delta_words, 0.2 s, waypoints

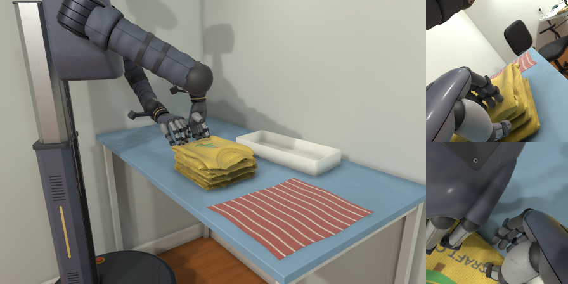R -40 358 1178, 43 72 -54, -45 69 57, 27, tips 15 26 124, 21 67 125, 4 68 125, -12 68 122, -27 70 109. L -134 358 1110, 35 82 -46, -50 58 65, 28, tips 15 -25 124, 21 -68 125, 4 -68 125, -13 -68 121, -28 -70 109. Base. Camera 442, -1 30 95, 100 2 0

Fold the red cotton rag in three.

R left 2 up 2 away 3 tipaway 1 tipleft 1 open 13t500493500i500508500m500508500r500507500l500508500 L left 3 up 2 away 3 tipaway 2 tipleft 2 open 13t500507500i500493500m500492500r500492500l500492500 B500500500
